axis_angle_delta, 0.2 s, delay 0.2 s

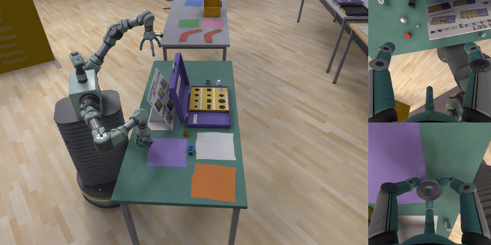R 337 -412 64, -1 0 -100, -65 76 1, 46, tips 0 -32 147, 26 16 146, -27 15 146. L 525 177 412, 0 0 -100, 0 -100 0, 142, tips 0 82 147, 71 -41 147, -71 -41 147. Base. Camera 280 -1727 1354, 18 73 -66, 96 -27 -4

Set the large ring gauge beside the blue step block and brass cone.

right position: 9.2 -1.0 0.2; rotation: -0.13 -0.55 -0.83 0.1; gripper: 3.1; thumb: 0.0 1.8 -0.6; index: -2.2 -1.4 -1.1; middle: 2.1 -1.3 -1.0
left position: 0.1 0.0 -0.1; rotation: -0.95 -0.26 -0.18 0.1
base: 0.0 0.0 0.0
